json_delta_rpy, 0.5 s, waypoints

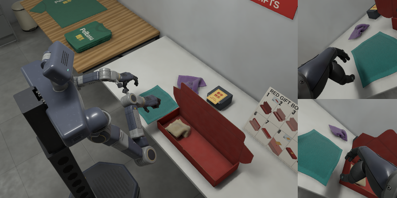R 459 -67 137, 18 0 -98, 98 0 18, 50, tips 15 14 125, 24 79 125, 6 79 125, -10 40 66, -21 39 60. L 459 157 138, 17 0 -98, -98 0 -17, 50, tips 15 -14 124, 24 -80 126, 7 -80 125, -10 -41 66, -22 -39 60. Base. Camera -96 -964 1382, 35 57 -74, 81 -58 -7

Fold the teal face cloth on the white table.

{"right": {"position": {"x": 88.6, "y": 20.4, "z": -103.0}, "rotation": {"roll": -0.1, "pitch": 10.0, "yaw": 7.7}, "thumb": {"thumb_x": 0.0, "thumb_y": -1.0, "thumb_z": -0.4}, "index": {"index_x": 0.0, "index_y": -0.2, "index_z": 0.0}, "middle": {"middle_x": 0.0, "middle_y": 0.3, "middle_z": -0.1}, "ring": {"ring_x": -0.1, "ring_y": 0.2, "ring_z": -0.6}, "little": {"little_x": -0.2, "little_y": 0.4, "little_z": -0.4}}, "left": {"position": {"x": 96.0, "y": -9.2, "z": -102.9}, "rotation": {"roll": 0.0, "pitch": 9.5, "yaw": -11.7}, "thumb": {"thumb_x": 0.0, "thumb_y": -0.1, "thumb_z": 0.0}, "index": {"index_x": -0.1, "index_y": 0.3, "index_z": 0.0}, "middle": {"middle_x": -0.1, "middle_y": 0.8, "middle_z": 0.1}, "ring": {"ring_x": -0.1, "ring_y": -0.2, "ring_z": -0.8}, "little": {"little_x": 0.2, "little_y": 0.0, "little_z": 0.1}}, "base": {"forward": 0.0, "left": -0.1, "turn_left": 0.0}}
